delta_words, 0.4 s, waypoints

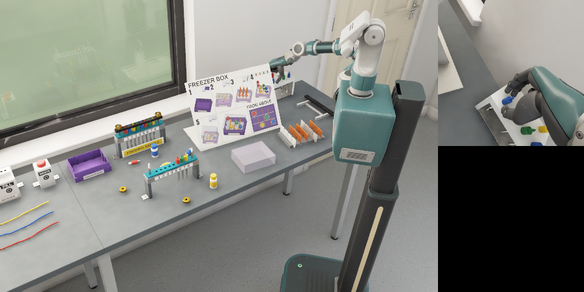R 278 1043 1920, -7 100 4, -90 -8 43, 25, tips 15 27 124, 24 67 126, 7 67 125, -10 40 66, -21 39 60. Base. Camera 1163, 0 61 80, 100 -1 0

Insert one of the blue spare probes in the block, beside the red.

R right 0 close 6t500504500i500495500m500496500r500500500l500500499 B500500500
